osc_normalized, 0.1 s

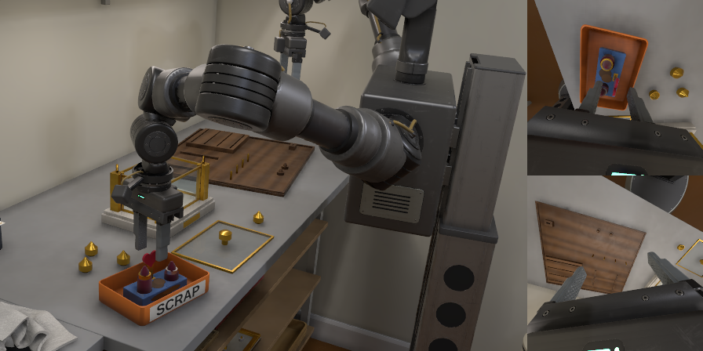R 366 -285 1082, 0 0 -100, -46 89 0, 110. L 447 407 894, 0 0 -100, 90 -43 0, 45. Base. Camera 40 1338 1423, 21 -91 -35, -96 -25 8

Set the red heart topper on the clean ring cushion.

[0.000, 0.000, 0.000, 0.000, 0.000, 0.000, -1.00, -0.002, 0.000, -0.028, 0.000, 0.000, 0.000, 0.72, 0.000, 0.000, 0.000]
